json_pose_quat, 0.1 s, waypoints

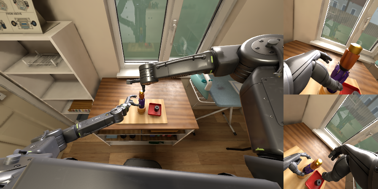R 505 27 350, 1 0 -100, 99 11 1, 44, tips 12 11 104, 20 68 105, 5 68 106, -8 34 55, -18 33 50. L 523 72 178, 41 -77 -50, -88 -47 0, 70, tips 13 3 105, 20 -80 106, 5 -80 105, -9 -34 52, -18 -33 47. Base. Head 5 52. Camera 129 7 762, 61 5 -79, 8 -100 0
{"right": {"position": [0.505, 0.027, 0.350], "rotation": [0.001, 0.667, 0.745, 0.003], "gripper": 0.044, "thumb": [0.012, 0.011, 0.104], "index": [0.020, 0.068, 0.105], "middle": [0.005, 0.068, 0.106], "ring": [-0.008, 0.034, 0.055], "little": [-0.018, 0.033, 0.050]}, "left": {"position": [0.523, 0.072, 0.178], "rotation": [0.258, 0.742, -0.446, 0.429], "gripper": 0.070, "thumb": [0.013, 0.003, 0.105], "index": [0.020, -0.080, 0.106], "middle": [0.005, -0.080, 0.105], "ring": [-0.009, -0.034, 0.052], "little": [-0.018, -0.033, 0.047]}, "base": [0.000, 0.000, 0.000], "head": [0.080, 0.906]}

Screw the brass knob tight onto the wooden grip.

{"right": {"position": [0.492, 0.023, 0.374], "rotation": [0.001, 0.671, 0.741, 0.001], "gripper": 0.045, "middle": [0.005, 0.069, 0.105]}, "left": {"position": [0.492, 0.130, 0.216], "rotation": [0.258, 0.745, -0.445, 0.425], "thumb": [0.013, 0.002, 0.105], "index": [0.020, -0.081, 0.106], "middle": [0.005, -0.081, 0.105], "ring": [-0.009, -0.034, 0.054], "little": [-0.017, -0.032, 0.048]}, "base": [0.000, -0.001, -0.001], "head": [0.064, 0.905]}
